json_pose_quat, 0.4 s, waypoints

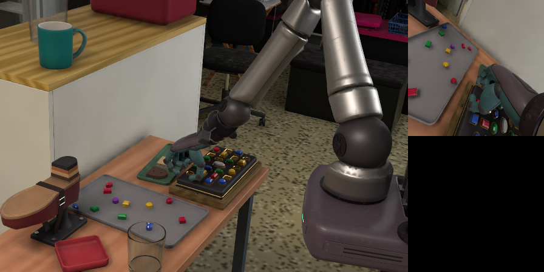R 458 -186 834, 0 0 -100, 96 -26 0, 17, tips 19 22 111, 18 65 108, 6 43 74, -10 40 66, -22 39 60. Camera 209 1179 1584, 13 -90 -41, -98 -18 8
{"arm": {"position": [0.458, -0.186, 0.834], "rotation": [0.000, -0.795, -0.607, -0.001], "gripper": 0.017, "thumb": [0.019, 0.022, 0.111], "index": [0.018, 0.065, 0.108], "middle": [0.006, 0.043, 0.074], "ring": [-0.010, 0.040, 0.066], "little": [-0.022, 0.039, 0.060]}}

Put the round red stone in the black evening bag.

{"arm": {"position": [0.482, -0.134, 0.807], "rotation": [0.001, -0.797, -0.604, 0.000], "gripper": 0.010, "thumb": [0.017, 0.029, 0.107], "little": [-0.021, 0.039, 0.059]}}
